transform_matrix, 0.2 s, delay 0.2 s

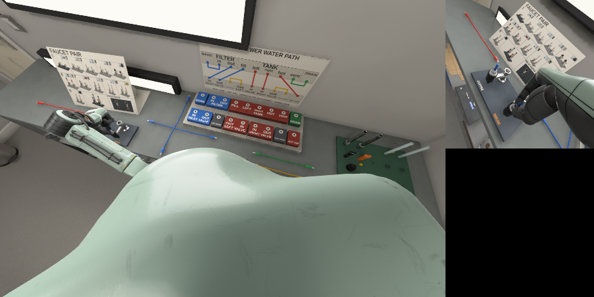R 640 385 1006, 2 1 -100, 100 -9 2, 1, tips 20 41 148, 22 68 150, 8 54 76, -13 51 67. Base. Camera 86 -20 1641, 38 -14 -91, -34 -94 0
matrix: 0.086 0.996 0.018 0.640 0.996 -0.086 0.005 0.385 0.007 0.018 -1.000 1.006; gripper: 0.001; thumb: 0.020 0.041 0.148; index: 0.022 0.068 0.150; middle: 0.008 0.054 0.076; ring: -0.013 0.051 0.067
base: 0.000 0.000 0.000

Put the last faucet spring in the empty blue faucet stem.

matrix: 0.086 0.996 0.018 0.640 0.996 -0.086 0.005 0.385 0.007 0.018 -1.000 0.999; gripper: 0.000; thumb: 0.021 0.048 0.147; index: 0.023 0.062 0.148; ring: -0.013 0.050 0.068
